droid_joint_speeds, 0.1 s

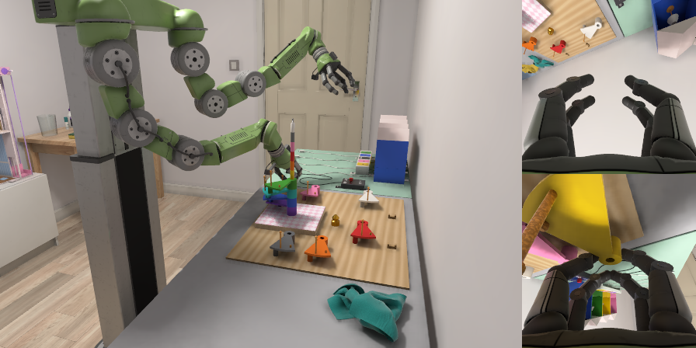R joints -56 13 30 58 26 -77 -76, 423 337 839, 27 52 -81, -89 46 0, 23, tips 18 -17 146, 18 22 146, -18 7 145, -18 -3 145. L joints 46 24 75 29 98 -137 -92, 578 465 1171, 61 -36 -71, 50 87 0, 43, tips 18 30 147, 18 -29 146, -18 -30 147, -18 30 146. Torso joints 698. Base. Camera 762 -994 1310, -32 89 -31, 94 33 -1

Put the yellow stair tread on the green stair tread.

[0.04, -0.29, 0.56, 0.38, 0.26, -0.82, 0.40, 0.93, 0.000, 0.000, 0.000, 0.000, 0.000, 0.000, 0.000, 0.000, 0.000, 0.000, 0.000, 0.000, 0.00, 0.00, 0.00, 0.00, 0.00, 0.00, 0.00, 0.66, 0.000, 0.000, 0.000, 0.000, 0.000, 0.000, 0.000, 0.000, 0.000, 0.000, 0.000, 0.000, 0.000, 0.000, 0.000, 0.00]
